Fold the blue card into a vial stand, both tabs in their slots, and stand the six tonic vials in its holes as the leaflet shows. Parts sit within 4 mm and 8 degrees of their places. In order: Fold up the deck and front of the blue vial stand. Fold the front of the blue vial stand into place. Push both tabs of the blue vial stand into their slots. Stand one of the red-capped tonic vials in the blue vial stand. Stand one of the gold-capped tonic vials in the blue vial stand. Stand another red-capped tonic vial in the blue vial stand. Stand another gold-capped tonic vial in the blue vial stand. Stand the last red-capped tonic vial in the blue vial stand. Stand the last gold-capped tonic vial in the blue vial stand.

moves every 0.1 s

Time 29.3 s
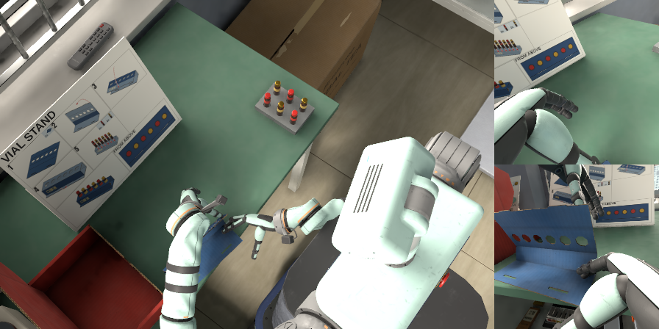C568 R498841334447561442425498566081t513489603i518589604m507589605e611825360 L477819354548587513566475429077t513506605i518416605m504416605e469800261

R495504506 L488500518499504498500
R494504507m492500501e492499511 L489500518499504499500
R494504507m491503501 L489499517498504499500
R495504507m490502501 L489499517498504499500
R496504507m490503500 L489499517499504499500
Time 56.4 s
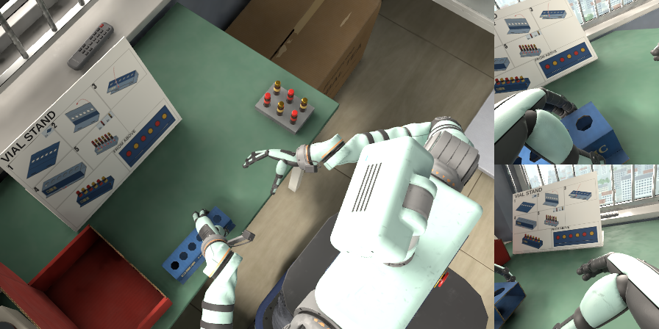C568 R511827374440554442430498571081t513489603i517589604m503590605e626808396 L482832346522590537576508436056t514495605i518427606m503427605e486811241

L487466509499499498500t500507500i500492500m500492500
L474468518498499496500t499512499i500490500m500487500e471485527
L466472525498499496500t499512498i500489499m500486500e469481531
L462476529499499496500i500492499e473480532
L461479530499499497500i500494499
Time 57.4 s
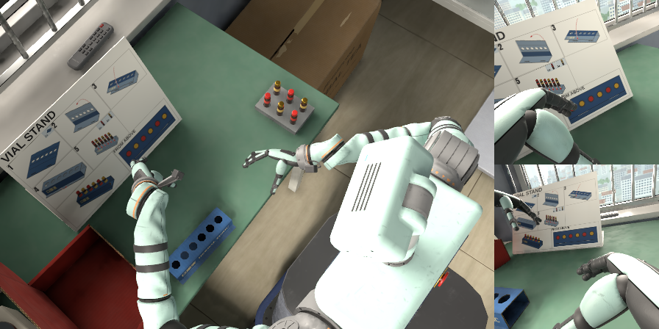C568 R511827374440554442430498571081t513489603i517589604m503590605e626808396 L447808370533588533577495436081t513511603i518411604m503411605e463792271

L488494508
L497497502500500500500
L500499499
hold
hold
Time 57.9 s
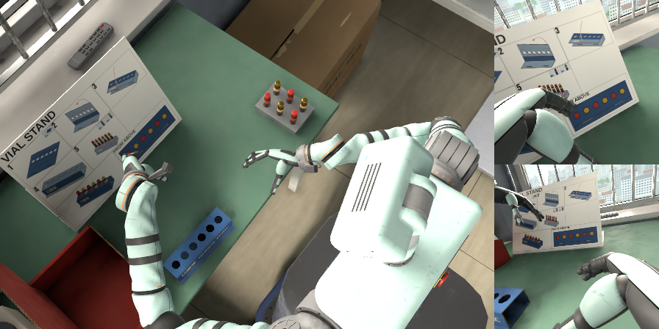C568 R511827374440554442430498571081t513489603i517589604m503590605e627808396 L443807373534588533577495436081t513511603i518411604m503411605e462790273

Rm500494501
Ri498500500m500472496
Ri496500500m501453478
Ri496500500m502457463
Rm501475466
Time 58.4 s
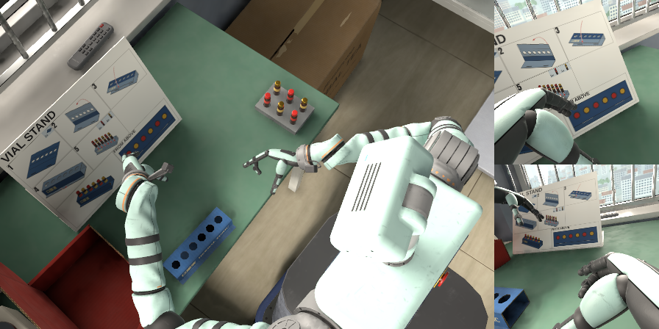C568 R511827374440554442430498571065t513489603i514589604m504544585e627808396 L443807373534588533577495436081t513511603i518411604m503411605e462790273

hold
hold
Rm501499495
R502498501t500502501i500498501m501500496
R508495512502499498500t500508501i500492501
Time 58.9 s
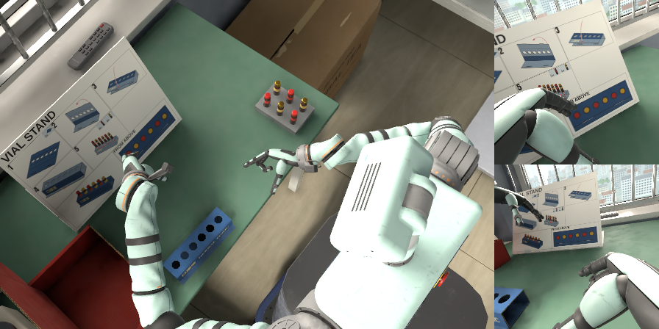C568 R511827374440554442430498571060t513490603i513589604m505536563e627807396 L443807373534588533577495436081t513511603i518411604m503411605e462790273

R515492525504499495500t500512501i500489501
R521489536505499493500t500512501i500488501
R524487542506498492500i500488500
R525486542507499491500t500505499i500489500e513441535
R526485542508500490500t500503498i500496500
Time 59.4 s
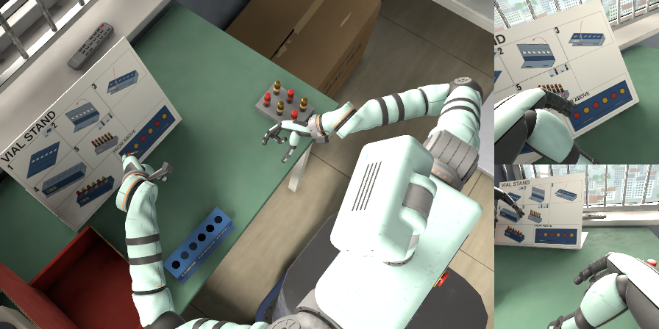C568 R520823392448566446428500569038t513504606i513572606m506537562e634784414 L443807373533588533577495436081t513511603i518411604m503411605e462790273

R526485541509500491500t500507499i500497500
R526486541509501492500t500501500i500495500
R526487541508502491500t499500500i500498500
R524488540508502491500t500499500
R519491533507501493500t500506500i500496500m500500499 L500498499
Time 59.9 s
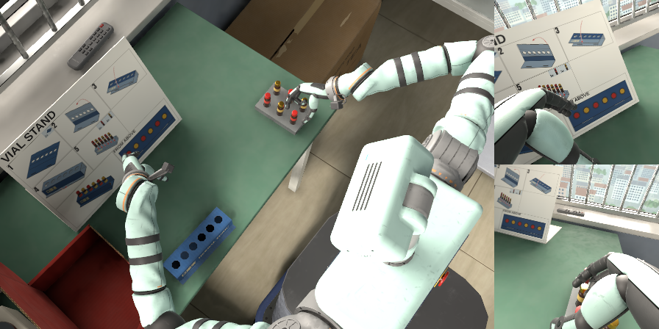C568 R535816418460583460430500571032t513507605i513566605m506537562e638753420 L443807373533588533577495436081t513511603i518411604m503411605e462790273

R514495523506501495500t500501500i499501500m499500500
R508498512504501497500t500502500i499500500
Rt500501500i500503500
hold
hold
hold
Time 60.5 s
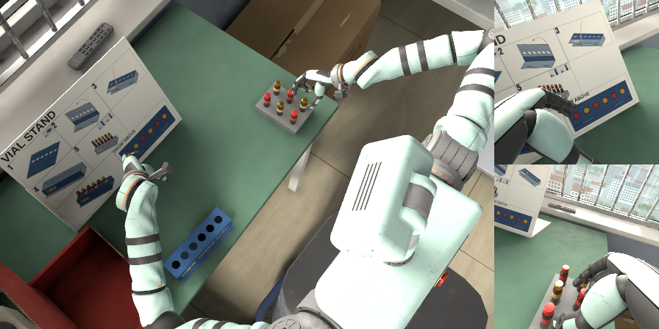C568 R539815425464587465430499572028t513511605i513567606m505536562e639747420 L443807373533588533577495436081t513511603i518411604m503411605e462790273

Rm501500500
R500498498
R500498497
hold
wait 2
R498508496t500505500i500495500
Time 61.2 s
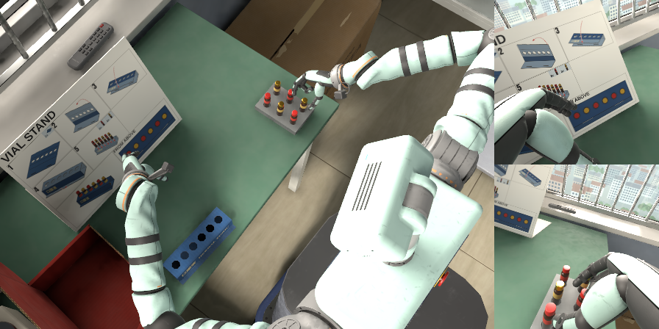C568 R539815425464587465430499572028t513511605i513567606m506537562e639747420 L443807373533588533577495436081t513511603i518411604m503411605e462790273

R495517493500500499500
R494517492t500505500i500495500
R494514492t500505500i500494500
R495512493t500504500i500494500
R496510494t500505500i500494500
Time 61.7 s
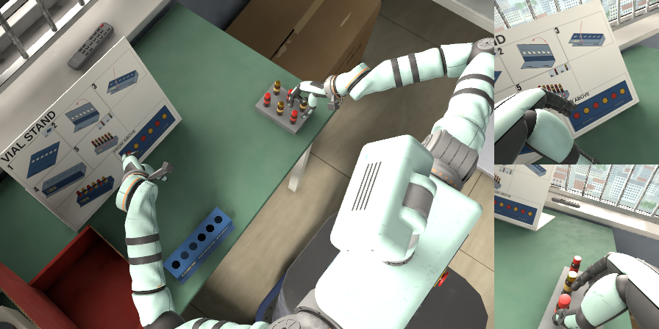C568 R536824422465587465430500572017t513518605i513559606m506537562e637760420 L443807373533588533577495436081t513511603i518411604m503411605e462790273

R498505496t500505500i500494500
Rt500505500i500494500
R500499499t500505500i500494500
Rt499505500i500494500
Rt500506500i501494500
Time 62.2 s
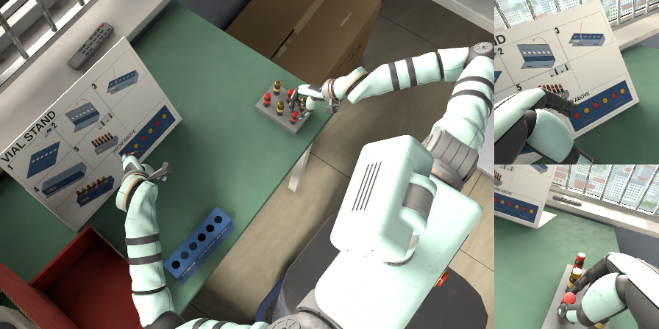C568 R535826421465587465430500572007t513524605i513551606m506537562e637762420 L443807373533588533577495436081t513511603i518411604m503411605e462790273

Rt500502499i501497499
Rt500506498i501494497
Rt501510497i502489496m500500497
Rt501514496i502487495
hold
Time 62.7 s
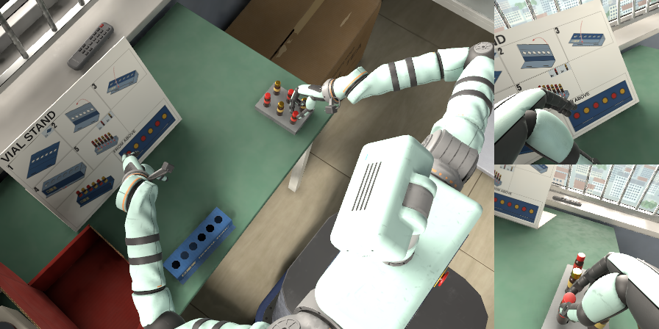C568 R535826421465587465430500572004t513526605i514548605m506537560e637762420 L443807373533588533577495436081t513511603i518411604m503411605e462790273

Rm500500497
Rt502513496
R501498499m500500497
R501498500
Rm500500497
hold
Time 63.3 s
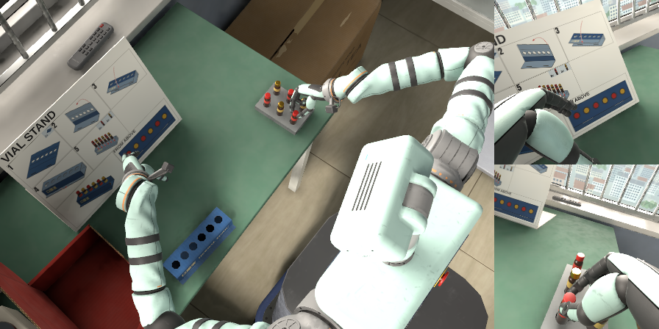C568 R535826421465587465430500572004t513526604i514549605m506537555e637762420 L443807373533588533577495436081t513511603i518411604m503411605e462790273

hold
R500487499m500501498
R499476497
R493473490500496500500
R486474481500491500500
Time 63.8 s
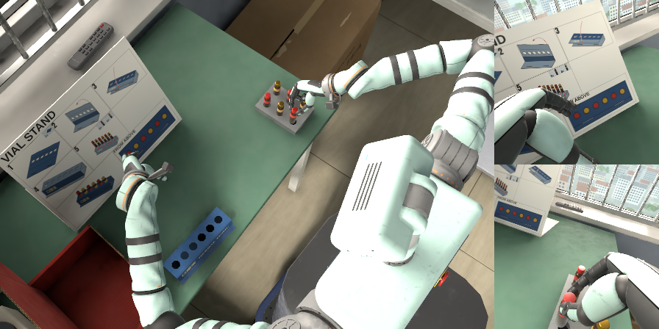C568 R533817418466587464427500569004t513526604i514549605m506538553e636756421 L443807373533588533577495436081t513511603i518411604m503411605e462790273

R478477471500487500500
R472481464499485499500
R469489459499485499500
R469497457500485500500
R469503456500486500500
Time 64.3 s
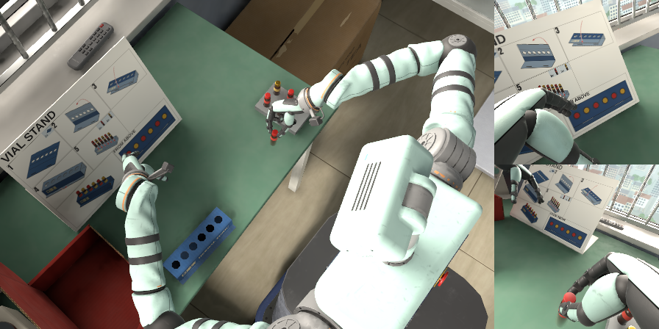C568 R518812397478587456412501547004t513526604i514549605m506538553e622764426 L443807373533588533577495436081t513511603i518411604m503411605e462790273

R469506457500487500500
R469506457500489500500
R468505458500490500500
R467503458500491500500
R467501458499492501500
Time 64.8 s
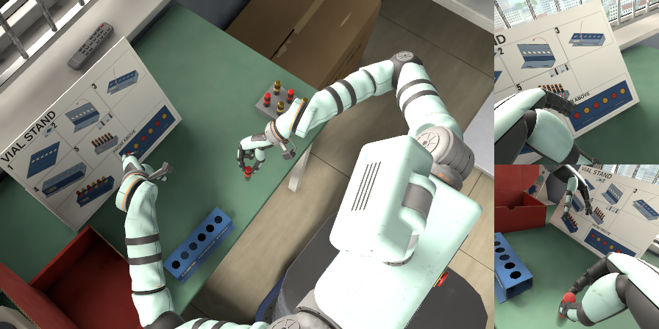C568 R501815373488587452404502528004t513526604i514549605m506538553e597779425 L443807373533588533577495436081t513511603i518411604m503411605e462790273

R468500458499493501500
R468499459500493501500
R467498459500493500500
R467498459500494500500t503513496
R467498459500495501500
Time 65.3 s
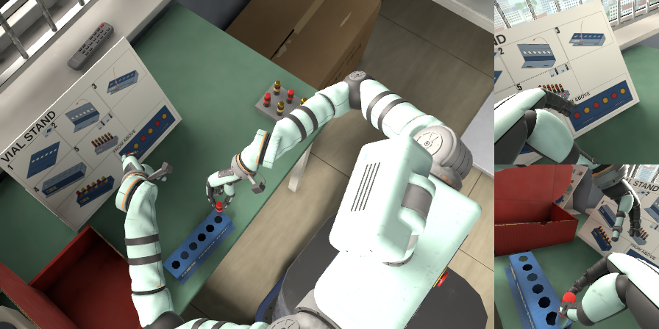C568 R484816350494587451401502515004t514526605i514549605m506538553e570786415 L443807373533588533577495436081t513511603i518411604m503411605e462790273

R467497459500495501500
R468496459500495501500
R467496460500495501500
R467497460500495501500
R469498462499496501500
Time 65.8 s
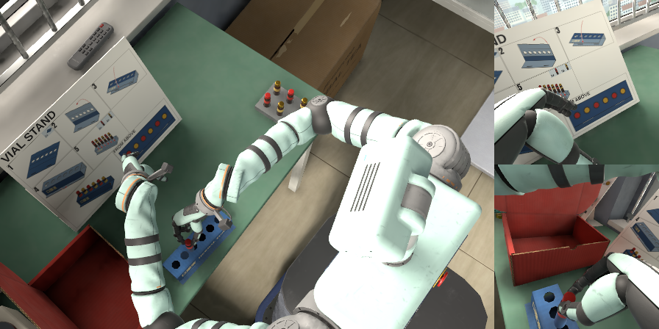C568 R467815329499587451400501505004t514526605i514549605m506538553e548785398 L443807372534588533577495436081t513511603i518411604m503411605e462790273

R475499470499497502500
R482500479500497502500
R491500489
hold
hold
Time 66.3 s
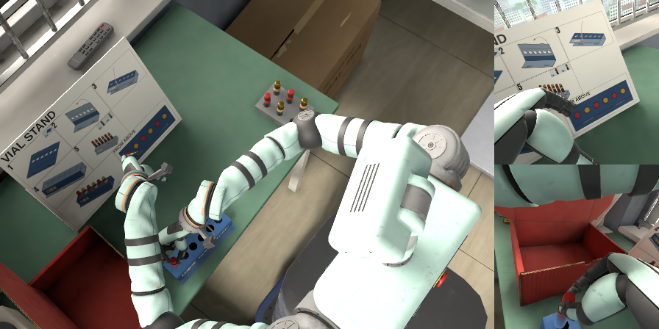C568 R459816319500587451400500501004t514526605i514549605m506538553e540784388 L443807372534588533577495436081t513511603i518411604m503411605e462790273

hold
hold
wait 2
R502498502
hold
hold
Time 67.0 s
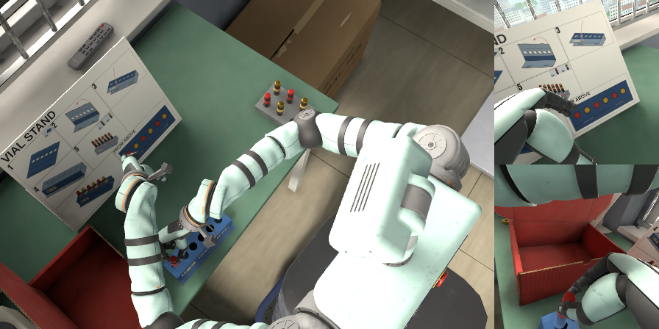C568 R459816319499587451400500501004t514526605i514549605m506538553e540784388 L443807372534588533577495436081t513511603i518411604m503411605e462790273

hold
R501500500
R500502501
R500503502
R500503502
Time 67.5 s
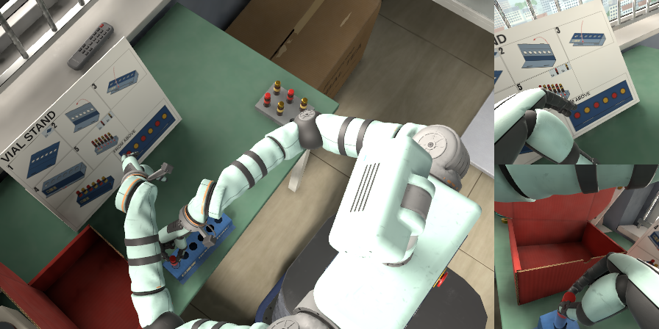C568 R459817320499587451400500501004t514526605i514549605m506538553e540784388 L443807372534588533577495436081t513511603i518411604m503411605e462790273

R501503501
R501504500
R501504500t500513496
R502504500
R502504500
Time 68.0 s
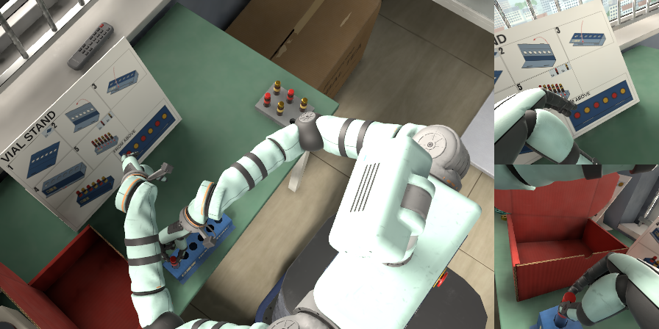C568 R459820320499587451400500501004t514526604i514549605m506538553e541786387 L443807372534588533577495436081t513511603i518411604m503411605e462790273

R501503500
R501503500
R502504500
R502504500
R501504500
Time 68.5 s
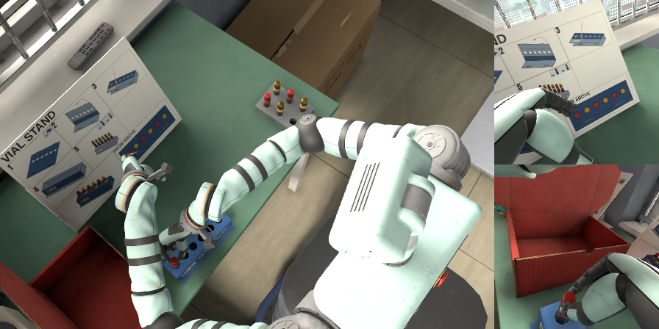C568 R459823320499587451400500501004t513526604i514549605m506538553e541787386 L443807372534588533577495436081t513511603i518411604m503411605e462790273

R501504500
R502504500
R502504500
R501504500
R501504500
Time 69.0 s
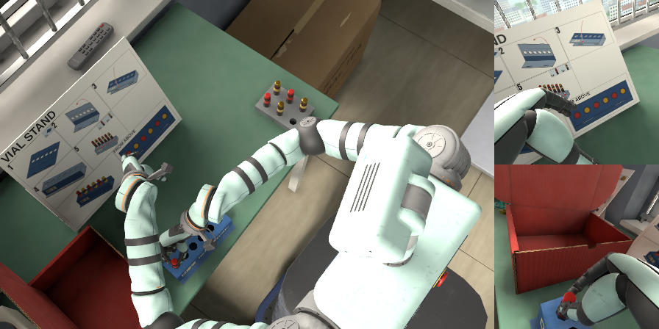C568 R458826320499587451400500501004t513526604i514549605m506538553e542789386 L443807372534588533577495436081t513511603i518411604m503411605e462790273

hold
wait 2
R502499500t501508498i501493498
Rt500501500i500499500
Rt500499500i500501500
R501498500t500498500i500501500
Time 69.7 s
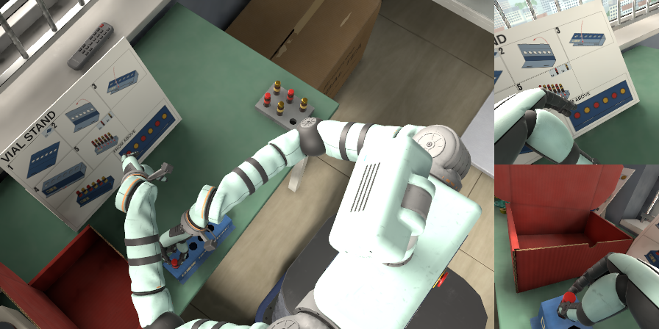C568 R459827320499587451400500501007t513525605i514550606m506538553e542789385 L443807372534588533577495436081t513511603i518411604m503411605e462790273

Rt500498500i500502500
Rt500498500i500502500
Rt500493500i500508500m500499502
Rt500488500i500513500m500498504
Ri499514500m500498506
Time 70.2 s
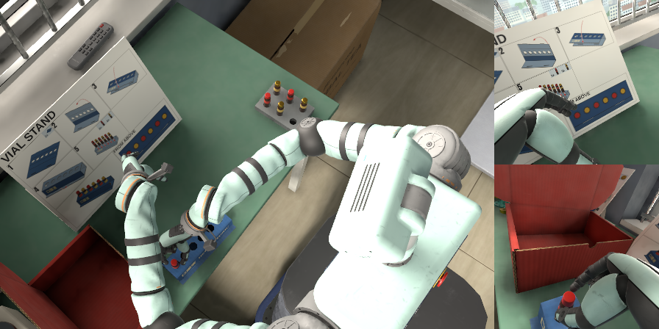C568 R458827320499587451400500501020t513516605i513560606m506536556e542789385 L443807372534588533577495436081t513511603i518411604m503411605e462790273

Rm500499506
Rm499501505
hold
Rm500501502
Rt499500500
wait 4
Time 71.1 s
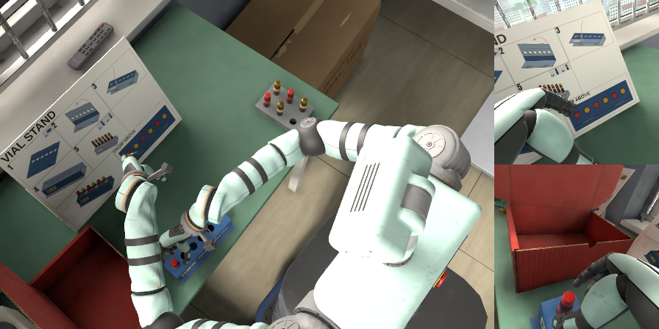C568 R458827320499587451400500501028t512511605i513567606m505537562e542789385 L443807372534588533577495436081t513511603i518411604m503411605e462790273

R502494500
R502484500
R505476504499501500500e499489511
R514475516498505501500
R524478528498509502500
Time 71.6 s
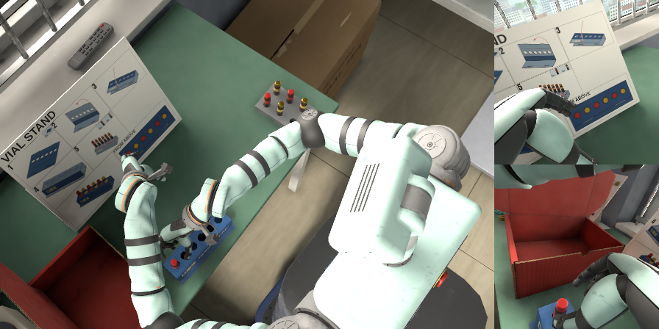C568 R461819323497586450400499504028t512511605i513567606m505537562e543786391 L443807372534588533577495436081t513511603i518411604m503411605e462790273

R532482536497511503500
R535487541497511502500
R534494543497512502500
R533501543497512501500
R532506544497511501500
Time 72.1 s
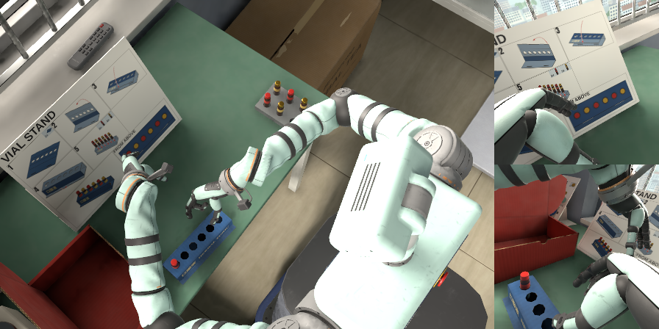C568 R477814345482583447404496526028t512512605i513567606m505537562e565792408 L443807372534588533577495436081t513511603i518411604m503411605e462790273

R531508545498511500500
R531506546499510500500
R531504545499509500500
R530502545499508499500e544487517
R530501545500508499500e542482516
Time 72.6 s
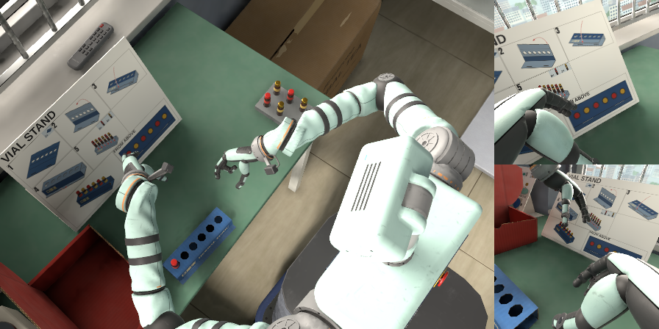C568 R492817371473581449410497543028t512511605i513567606m505537562e591791418 L443807373534588533577495436081t513511603i518411604m503411605e462790273

R531499544500508499500
R531498544500508498500
R530497544501508498500
R530496543501507498500
R530496543501507498500
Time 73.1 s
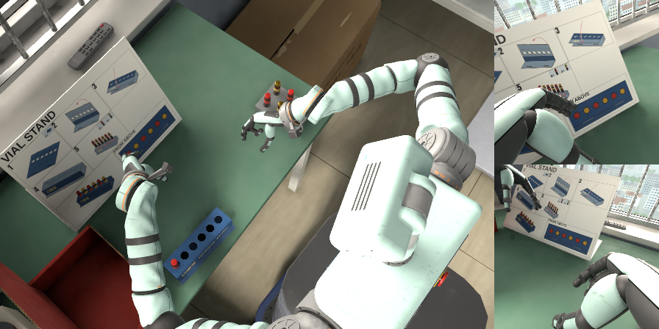C568 R508816397468583454417499556028t512511605i513567606m505537562e614778424 L443807373534588533577495436081t513511603i518411604m503411605e462790273

R530496544501507498500
R531496543502507498500
R531495543502508498500
R530495542502508498500
R527496538502507498500
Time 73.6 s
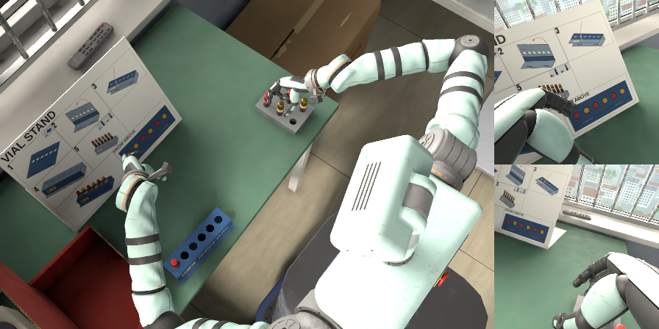C568 R524815422464585461426500568028t512512605i513567606m505537562e629760424 L443807373534588533577495436081t513511603i518411604m503411605e462790273

R522498531502505498500
R515500521502504498500
R507499509
hold
hold
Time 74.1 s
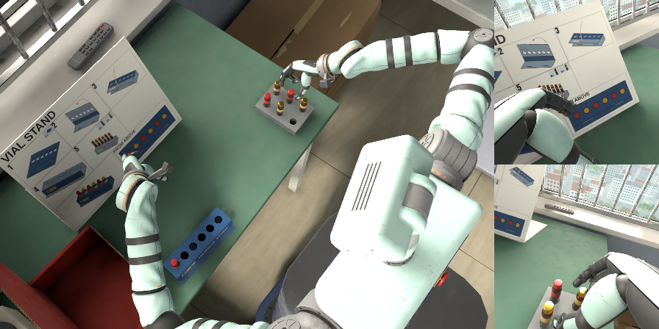C568 R531815432464587465430500572028t512512605i513567606m505537562e633753423 L443807373533588533577495436081t513511603i518411604m503411605e462790273

hold
R500499499
R499502498t500505500i500495500
R495510494
R493516491501501500500t500505500i500494500
R493517491t500505500i500493500
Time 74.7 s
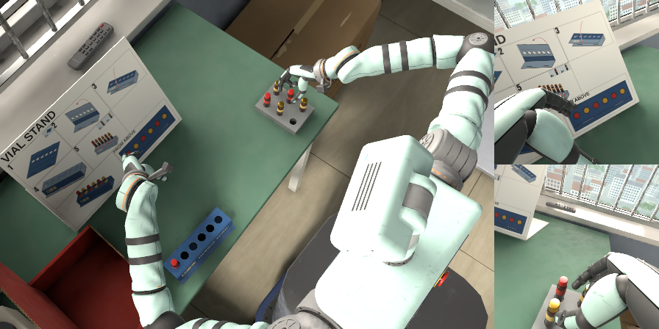C568 R529819430464587466431500572021t512516605i513562606m506537562e632759423 L443807373533588533577495436081t513511603i518411604m503411605e462790273

R493515492t500505500i500493500
R494512493t500505500i500493500
R496509495t500505500i500493500
R498504497t500505500i500493500
Rt500505500i501492500
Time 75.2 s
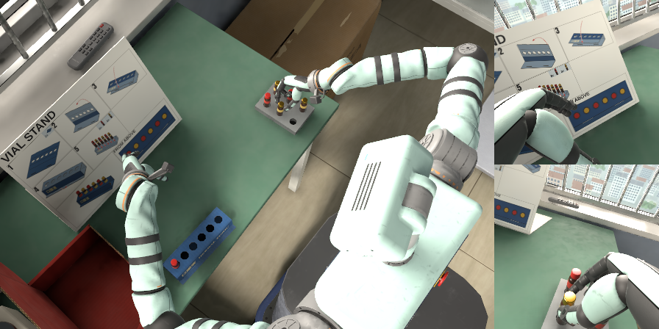C568 R526826428464587466431500572009t513523605i513552606m506537562e629767423 L443807373533588533577495436081t513511603i518411604m503411605e462790273

Rt500506500i501492500
Rt500502499i501495499
Rt500506498i501493497
Rt501511496i502489495m500500497
Rt501515496i502487495
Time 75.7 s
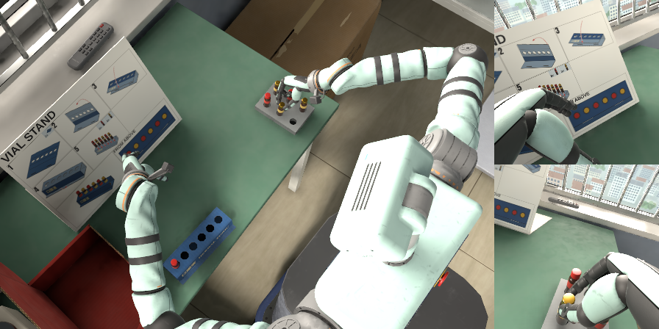C568 R526826428464587466431499572005t512524605i513548606m506537562e629767423 L443807373533588533577495436081t513511603i518411604m503411605e462790273

Rt502514496
Rm500500497
hold
Rm500500497
hold
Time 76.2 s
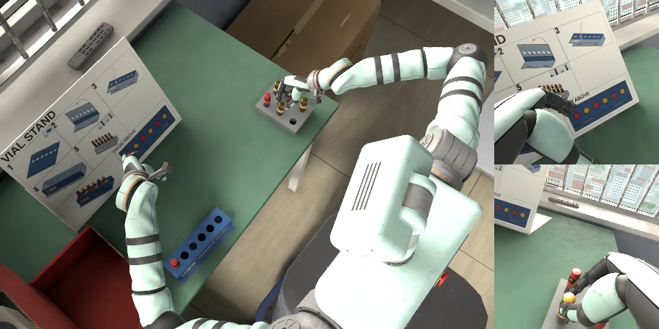C568 R526826428464587466431499572004t513525604i513548606m506537557e629767423 L443807373533588533577495436081t513511603i518411604m503411605e462790273

R500498497m500500497
hold
hold
R500488499m500501498
R499477497500499500500
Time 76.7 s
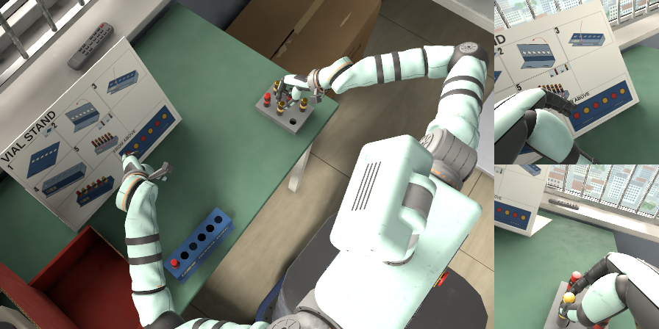C568 R526823427464587466431499572005t513525604i513548606m506538554e630766423 L443807373533588533577495436081t513511603i518411604m503411605e462790273

R495473492500496499500
R488473485500493499500
R480475475500490498500
R474478466500488498500e474500510
R473485460500487498500
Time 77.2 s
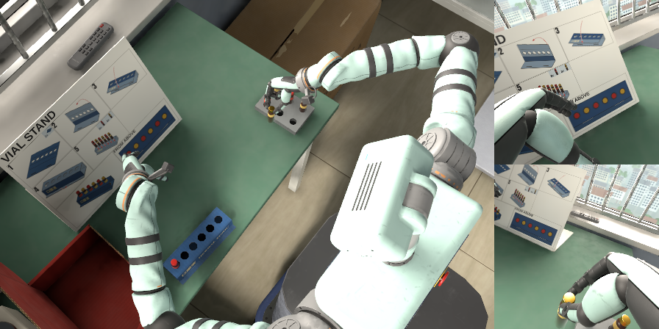C568 R518811417471588462421501562005t513525604i513548606m506538553e622761426 L443807373533588533577495436081t513511603i518411604m503411605e462790273

R473492457500488498500
R474497456500489499500
R475499456500490499500
R474500456499490499500
R474501456499491500500
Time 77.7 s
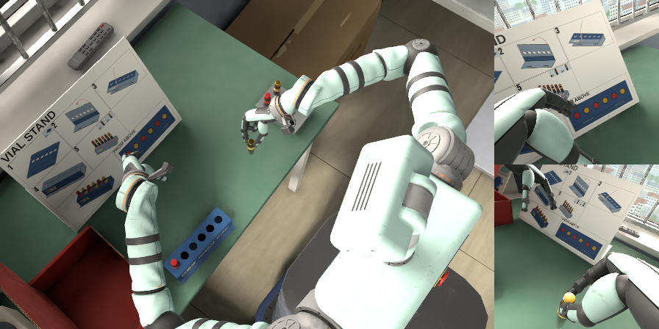C568 R503810390483588456410504542005t513525604i513548606m506538553e603771428 L443807373533588533577495436081t513511603i518411604m503411605e462790273

R474501457499492500500
R474500457499492500500
R474500457500492501500
R474500457500492501500
R474501457499492501500
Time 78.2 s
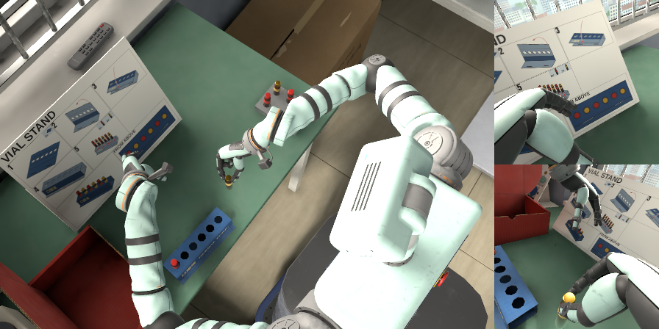C568 R489812366490588453404504528005t513525604i513548606m506538553e580779422 L443807373533588533577495436081t513511603i518411604m503411605e462790273

R474501457499492501500
R474500457500493502500
R474500457500493502500
R474501458499492502500
R474501458499492502500
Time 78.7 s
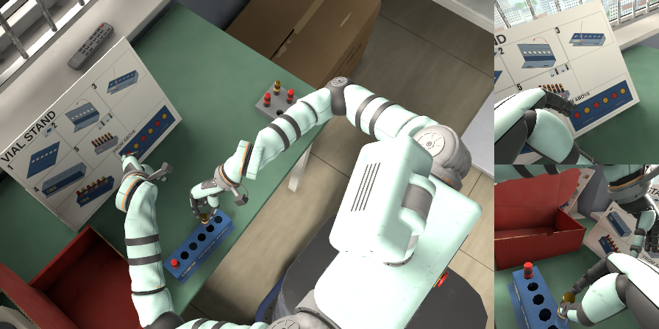C568 R475813342496587451401502513005t513525604i513548606m506538553e559784409 L443807372533588533577495436081t513511603i518411604m503411605e462790273

R474501459499493502500
R475501461499493502500
R480503469500494502500
R486504478500495502500
R494502489
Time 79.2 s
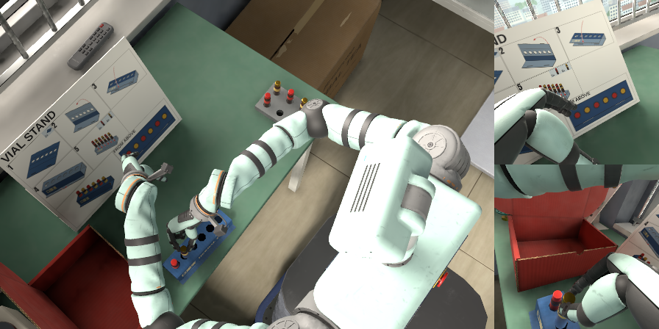C568 R464816324500587451400500501005t513525604i513548606m506538553e545784395 L443807372534588533577495436081t513511603i518411604m503411605e462790273

hold
R501498501
hold
hold
R500498503
R500499505
